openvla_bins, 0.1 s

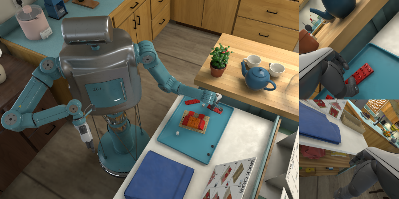R -302 229 1309, 6 62 78, 34 72 -60, 54, tips 15 0 124, 16 95 125, 6 43 74. L 406 43 1570, 7 61 79, -58 67 -46, 13, tips 17 -27 107, 17 -67 107, 6 -44 75. Base. Camera 2130, -6 -62 -78

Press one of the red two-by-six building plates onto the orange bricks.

128 128 128 128 128 128 146 128 128 128 128 128 128 128 128 128 128 130 131 128 128 128 36 128 128 128 128 128 128 128 128 128 128 128 128
